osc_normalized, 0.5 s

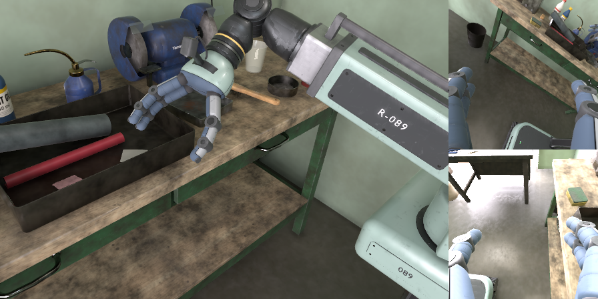R 356 -558 247, 79 10 -60, 12 -99 -1, 113, tips 0 -66 146, 12 64 147, -12 64 147. L 614 7 242, 8 -87 -48, -85 -31 42, 126, tips 0 75 145, 12 -74 147, -12 -74 147. Camera 641 -160 581, -58 -56 -59, -73 68 7

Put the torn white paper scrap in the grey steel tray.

[-0.096, -0.270, -0.107, 0.216, 0.060, -0.510, -0.30, 0.000, 0.059, -0.001, 0.000, -0.113, -0.002, 0.000, -0.113, -0.002, 0.000, 0.000, 0.000, 0.000, 0.000, 0.000, -1.00, 0.000, 0.000, 0.000, 0.000, 0.000, 0.000, 0.000, 0.000, 0.000]
